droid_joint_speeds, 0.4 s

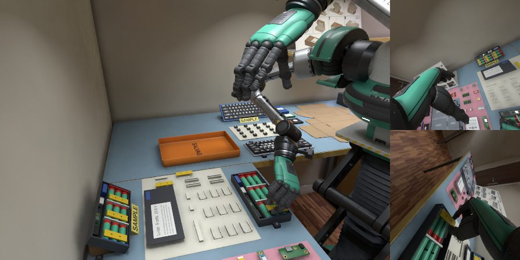R joints 65 54 -95 128 17 -44 11, 412 -53 45, 53 -12 -84, 23 97 1, 7, tips 16 32 125, 15 62 126, 6 44 67, -10 41 59, -21 41 54. L joints 97 13 -56 91 52 -110 60, 519 -9 408, 0 0 -100, -100 0 0, 96, tips 15 12 123, 21 -106 124, 4 -106 125, -13 -107 122, -28 -104 102. Torso joints 261. Base. Camera 833 347 531, -39 -82 -41, -90 44 -3

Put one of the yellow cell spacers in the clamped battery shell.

[-0.05, 0.01, 0.00, -0.04, -0.09, 0.06, 0.03, 1.00, 0.000, 0.000, 0.000, 0.000, 0.000, 0.000, 0.000, 0.000, 0.000, 0.000, 0.000, 0.000, 0.000, 0.000, 0.000, 0.00, 0.00, 0.00, 0.00, 0.00, 0.00, 0.00, 0.00, 0.000, 0.000, 0.000, 0.000, 0.000, 0.000, 0.000, 0.000, 0.000, 0.000, 0.000, 0.000, 0.000, 0.000, 0.000, 0.000, 0.000, 0.000, 0.000]
